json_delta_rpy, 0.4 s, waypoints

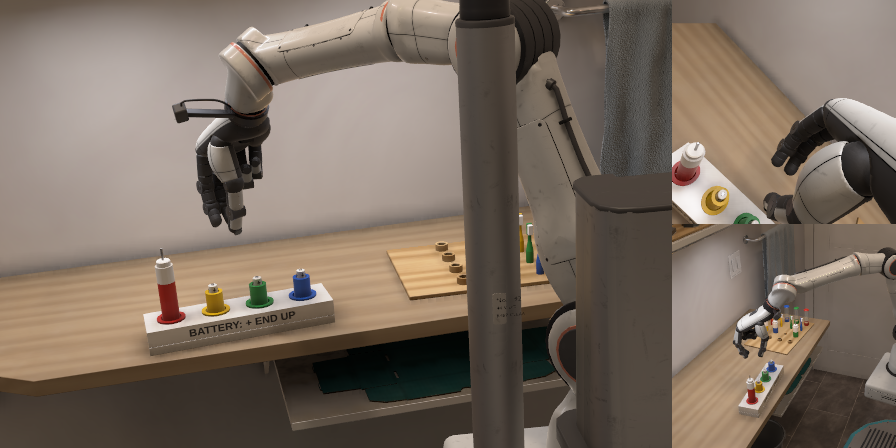R 549 467 183, -1 1 -100, 91 41 -1, 35, tips 21 38 176, 33 94 178, 9 95 178, -14 57 93, -30 56 84. Camera -913 320 639, 95 -2 -31, -4 -100 -8

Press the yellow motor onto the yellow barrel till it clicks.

{"arm": {"position": {"x": 79.4, "y": -145.8, "z": -4.5}, "rotation": {"roll": -0.7, "pitch": -0.1, "yaw": -16.1}, "grip": 0.26, "thumb": {"thumb_x": 0.1, "thumb_y": -0.2, "thumb_z": 0.0}, "index": {"index_x": -0.1, "index_y": -0.1, "index_z": 0.0}, "middle": {"middle_x": -0.1, "middle_y": -0.2, "middle_z": -0.5}, "ring": {"ring_x": -0.1, "ring_y": -0.1, "ring_z": 0.0}, "little": {"little_x": 0.1, "little_y": -0.4, "little_z": 0.3}}}
